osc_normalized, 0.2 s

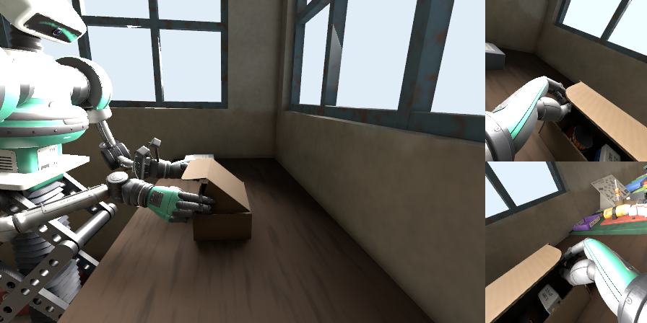R 495 -134 99, 86 35 -38, 45 -87 21, 1, tips 16 40 124, 26 59 127, 7 53 125, -10 43 56, -22 42 51. L 490 73 102, 86 -32 -39, -42 -89 -21, 1, tips 16 -48 122, 23 -66 125, 6 -61 124, -10 -43 55, -22 -42 51. Base. Camera 555 -697 360, 6 97 -25, 100 -5 2

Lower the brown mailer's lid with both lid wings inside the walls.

[-0.004, -0.004, -0.012, -0.004, 0.004, 0.001, 0.99, 0.000, 0.000, 0.000, 0.000, 0.000, 0.000, 0.000, 0.000, 0.000, 0.000, 0.000, 0.000, 0.000, 0.000, 0.000, -0.001, -0.001, -0.007, 0.000, 0.000, 0.000, 1.00, -0.006, 0.005, 0.000, -0.001, 0.010, -0.006, 0.000, 0.000, 0.000, 0.000, 0.000, 0.000, 0.000, 0.000, 0.000, 0.000, 0.000, 0.000]
